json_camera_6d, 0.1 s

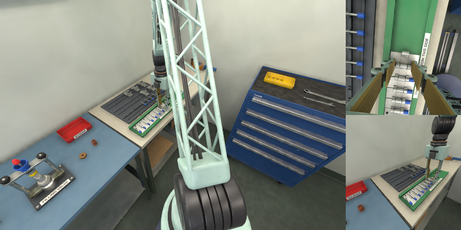R -69 -78 1055, 0 72 70, 82 40 -41, 47. Camera 726, 0 -72 -70
{"arm": {"position": [-0.069, -0.078, 1.055], "rotation": [0.572, -0.571, 0.589, 0.820, 0.400, -0.409], "gripper": 0.047}}

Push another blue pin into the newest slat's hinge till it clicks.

{"arm": {"position": [-0.069, -0.078, 1.055], "rotation": [0.572, -0.570, 0.589, 0.820, 0.401, -0.408], "gripper": 0.051}}
